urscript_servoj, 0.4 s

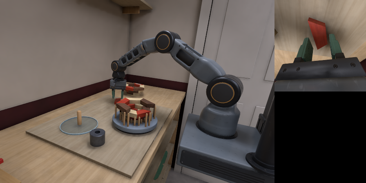R joints 14 52 70 0 58 52, 615 -142 59, 0 0 -100, 91 40 0, 43. Torso joints 526. Base. Camera 149 664 373, 37 -88 -29, -91 -40 7
servoj([0.2516, 0.9057, 1.2226, 0.0034, 1.0131, 0.9010])
rq_move(139)
set_torso([0.526])
set_base([0.000, 0.000, 0.0000])

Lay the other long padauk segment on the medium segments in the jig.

servoj([0.2522, 0.9492, 1.2272, 0.0107, 0.9637, 0.9045])
rq_move(247)
set_base([0.000, 0.000, -0.0005])
